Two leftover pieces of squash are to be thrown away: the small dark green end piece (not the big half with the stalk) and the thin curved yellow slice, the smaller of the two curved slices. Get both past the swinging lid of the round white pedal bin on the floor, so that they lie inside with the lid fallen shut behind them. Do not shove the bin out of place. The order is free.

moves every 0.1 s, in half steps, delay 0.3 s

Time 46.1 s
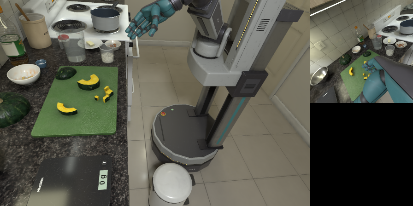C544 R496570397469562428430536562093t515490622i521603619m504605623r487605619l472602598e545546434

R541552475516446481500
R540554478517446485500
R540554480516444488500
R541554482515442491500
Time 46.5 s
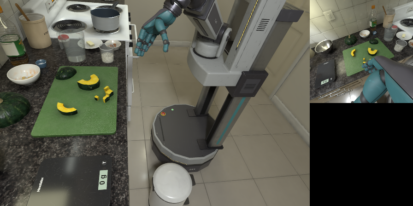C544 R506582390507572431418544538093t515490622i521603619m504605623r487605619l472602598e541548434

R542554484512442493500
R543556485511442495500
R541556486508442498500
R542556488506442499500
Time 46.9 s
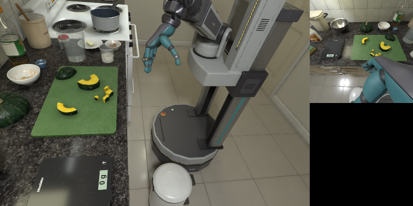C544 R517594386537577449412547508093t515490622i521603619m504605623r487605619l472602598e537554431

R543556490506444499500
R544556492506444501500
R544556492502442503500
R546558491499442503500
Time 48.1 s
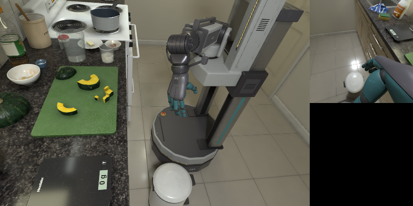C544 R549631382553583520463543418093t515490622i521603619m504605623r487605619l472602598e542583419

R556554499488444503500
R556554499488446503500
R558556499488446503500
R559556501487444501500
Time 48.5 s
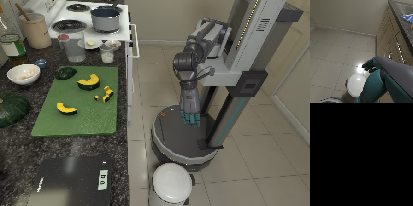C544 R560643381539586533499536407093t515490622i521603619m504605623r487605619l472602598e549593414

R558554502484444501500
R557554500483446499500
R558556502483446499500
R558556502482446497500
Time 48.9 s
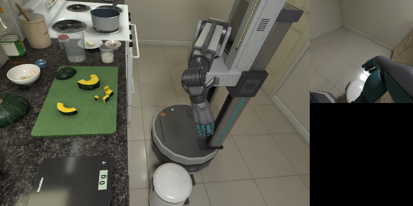C544 R574657381521591537541526413093t515490622i521603619m504605623r487605619l472602598e557603410

R556558503481446495500
R555558506480448494500
R551558506479448492500
R548560506478448490500
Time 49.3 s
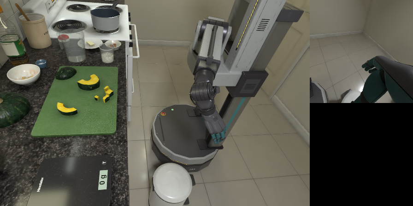C544 R585668381510594532570516430093t515490622i521603619m504605623r487605619l472602598e565614407

R545562508478450488500
R540562508477452486500
R532556506479456485500
R522550505482464485500
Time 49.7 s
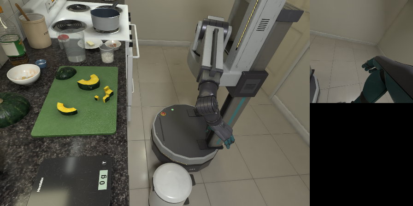C544 R596681382507598520592502460093t515490622i521603619m504605623r487605619l472602598e571626404

R513538506485474488500
R506524506490484492500
R502510503494492494500
R498504501
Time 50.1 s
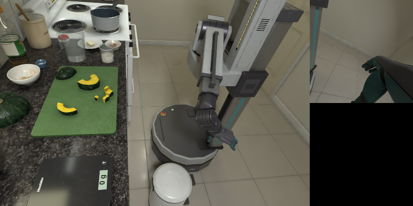C544 R602693383513599508599488488093t515490622i521603619m504605623r487605619l472602598e572637402

hold
hold
hold
hold
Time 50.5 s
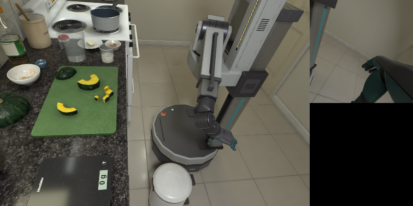C544 R602694383515599507599486490093t515490622i521603619m504605623r487605619l472602598e572639402

hold
R497496502
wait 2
Rt504500500i500499500m500499500r500499500
Rt522514499i500486504m500487501r499500500
Rt523518501i500482504m500481502r499487503
Rt520532502i502491503m499484502r497481504
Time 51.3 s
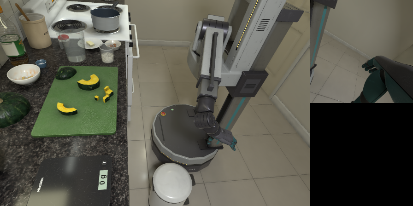C544 R602693383515599507599486490093t516490622i521603619m504605623r487605619l472602598e572639402

Rt514535498i502481502m499481499r497481503
Rt512527496i502481500m500481497r499481501
Rt512514495i500481500m501481496r501481500
Rt510507495i499482498m501482495r502481498
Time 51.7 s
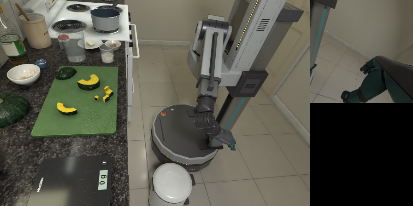C544 R602693383514599507599486490059t540514624i522589623m503587625r485591623l472602598e572639402

Rt510506495i498482496m501483493r502481497
Rt509505494i498482495m501484492r502482495
Rt510503495i498486495m501484491r502482494
Rt510502495i499489495m500486490r502483493
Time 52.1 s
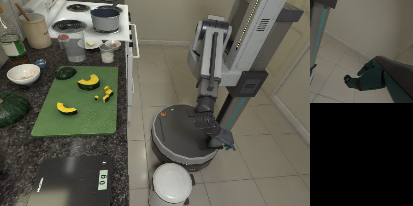C544 R602693383514599507599486490009t556537617i522560622m504560619r486565622l472602598e572639402

Rt510501495i499493496m500487489r502487493
Rt510502494i500495497m499488489r502492494
R498504501t509502494i500496497m501492493r501495495
R498510501t509503493i500496496r500496495e502512499
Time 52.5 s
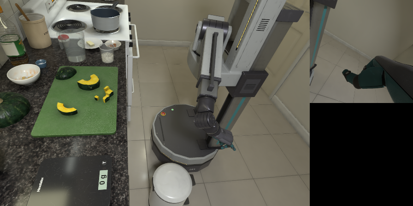C544 R602693383514599507599486490000t567540611i521545616m505543608r488545615l472602598e572639402

R498516501t508503493r500496495e503518498
R498524501t508503492i500497496r501497495e502526499
R499530503t508503492i500496496r501497495e502532499
R499538503t508503491i500496495r501497495e502540499
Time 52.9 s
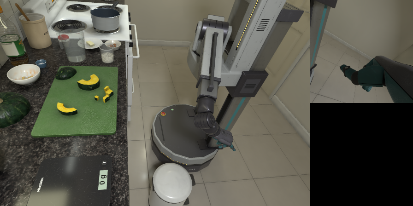C544 R602695383515599507599486490000t579543603i520540612m506534600r490538608l472602598e572641402

R498546501t509505488i499496495r500498495e502548499
R498550501t510507486i499497496e501550497
R498550501t509508484i499498496r500499498e501550497
R498548501e501548497
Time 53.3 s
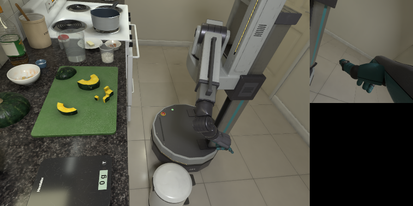C544 R602704383514599507599486490000t590548591i520535606m506534600r491534601l471601598e572649402

R498542501i500499498e501544497
R498542501t501501498e502544499
R498540501e501542497
R498544501e501546497
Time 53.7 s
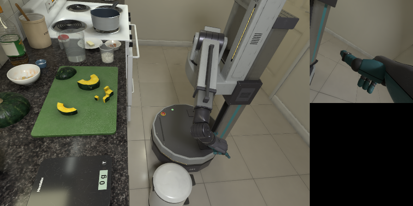C544 R602714383514599507599486490000t599555576i519533602m506534600r491533599l471601598e572660402

R498546501e501546497
R498542501e502544499
R498538501e502540499
R498538501e502540499
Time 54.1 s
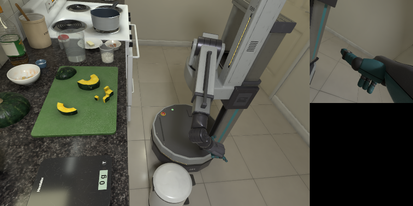C544 R602723383514599507599486490000t600556575i519533602m506534600r491533599l471601598e572669402

R498538501e502540499
R498538501e502540499
R498534501e502538499
R498538501e502540499
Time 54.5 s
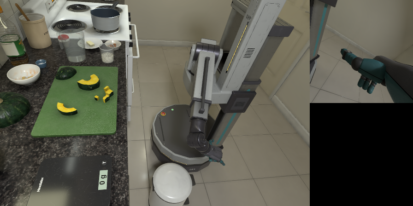C544 R602733383514599507599486490000t600556575i519532602m506534600r491533599l471601598e572678402

R498540501e502542499
R498540501e502542499
R498538501e502540499
R498538501e502540499
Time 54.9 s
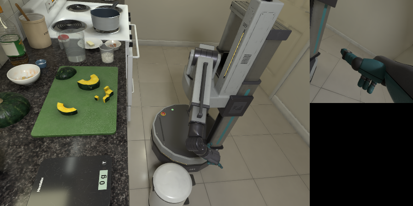C544 R602740383514599507599486490000t600556575i519532602m506534600r491533599l471601598e572686402

R498540501e502542499
R498544501e501544497
R500542500e503544498
R500542500e502544499
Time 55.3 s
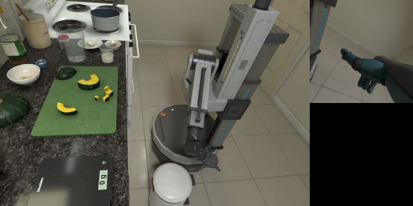C544 R602749383514599507599486490000t600556575i519532602m506534600r491533599l471601598e572695402

R499538503e502538499
R499536503e500538500
R498538501e502540499
R498540501e501542497
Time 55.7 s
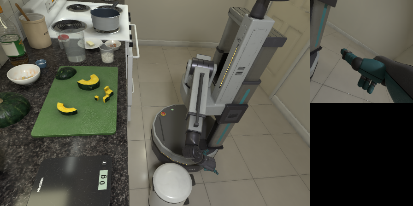C544 R602759383514599507599486490000t600556575i519532602m506534600r491533599l471601598e572704402

R498542501e501544497
R500546500e501546497
R500540500e501542497
R498536501e502538499
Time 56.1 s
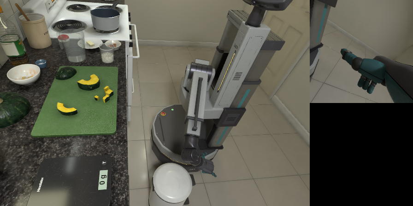C544 R602766383514599507599486490000t600556575i519532602m506534600r491533599l471601598e572713402

R498532501e499534498
R498528501e502530499
R498520501e502522499
R498512501e502514499
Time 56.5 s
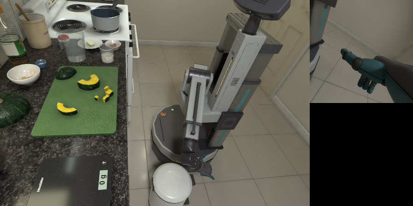C544 R602775383514599507599486490000t600556575i519532602m506534600r491533599l471601598e572721402

R500506500
hold
hold
hold
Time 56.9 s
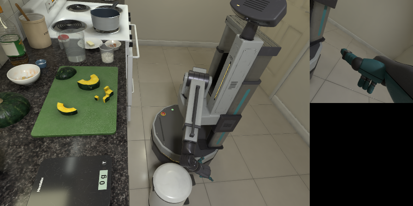C544 R602779383514599507599486490000t600556575i519532602m506534600r491533599l471601598e572724402

R498512501501496502500
R496526500501494502500
R493540500502490503500
R493548500502490503500
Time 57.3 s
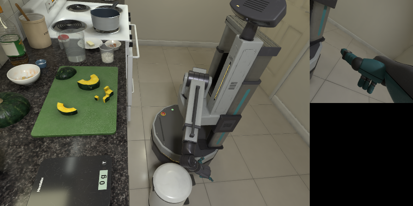C544 R602780383514599507599487491000t600556575i519532602m506534600r491533599l471601598e572725401

R493552500503490505500
R493550500503492505500
R494544499502496503500
R494540499502500503500
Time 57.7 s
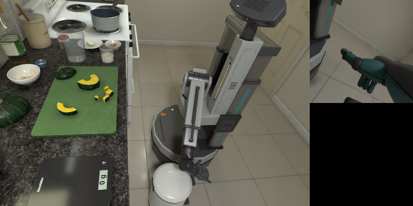C544 R600790383511599510599489498000t600556575i519532602m506534600r491533599l471601598e572733398

R490534499500502504500
R488530500
R483516499498502501500
R475506497498502501500
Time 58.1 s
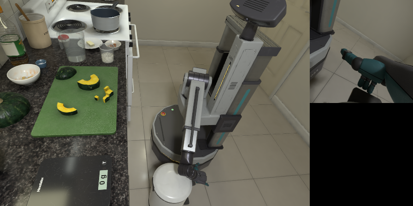C544 R599799383508599512600492499000t600556575i519532602m506534600r491533599l471601598e572740396

R476496499496502500500
R483492499494500499500
R490486499492500495500
R494480499491500494500
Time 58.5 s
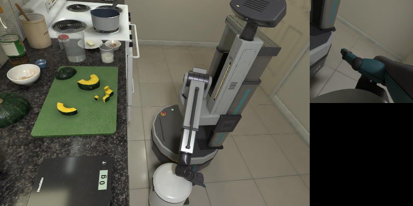C544 R595801382507599510600493498000t600556575i519532602m506534600r491533599l471601598e568742396

R496472500491500494500
R497464502494500494500
R496454500494500494500
R496446500493502493500
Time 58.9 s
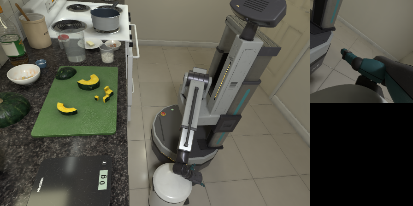C544 R593797382511599504599489498000t600556575i519532602m506534600r491533600l471601598e566739398

R490436499492504491500r499499498
R486428499491504489500r499498498
R480418498491506489500r499498497
R473410498490510487500r500497497
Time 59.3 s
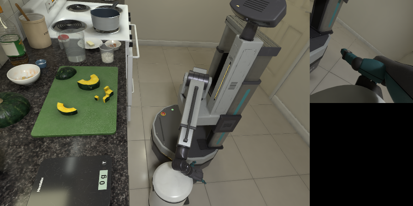C544 R592786381516599499599484498000t600556575i519532602m506534600r490534600l471601598e563731401

R465408496492514486500r502498498
R458410493493516488500r502499499
R451412493491518489500r502500501
R445416491492520491500r501501502
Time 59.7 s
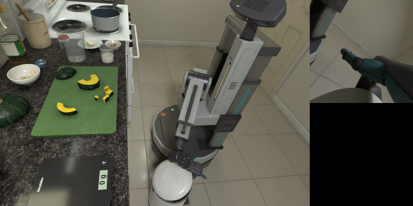C544 R587768380524597491597475492000t600556575i519532602m506534600r490532598l471601598e557718406

R438424491493520493500r500502503
R432430488494522494500r499502502
R426438487492524495500r498501500
R424444488493524497500r499500498
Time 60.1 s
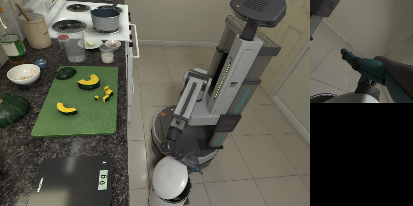C544 R576750378528594483593468481000t600556575i519532602m506534600r492533601l471601598e547706411

R420450488493522500500r499498495
R417456488494520501500r499497494
R417464488496518500500r499495493
R423472489496516500500r500495495
